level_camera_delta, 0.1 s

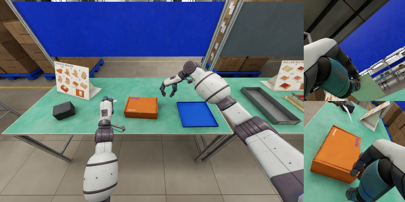R 123 520 592, -4 100 -4, -97 -3 24, 30, tips 21 33 154, 30 83 154, 6 84 154. L -289 508 497, -19 43 88, 11 90 -42, 0, tips 22 -49 152, 30 -66 154, 6 -66 154. Base. Head 0 45. Camera 689, 0 71 71, 100 0 0

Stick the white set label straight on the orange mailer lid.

R500500500500500500500t500500500m500500500 L552499510501508500500t501492497i499506498m500503499 B500500500
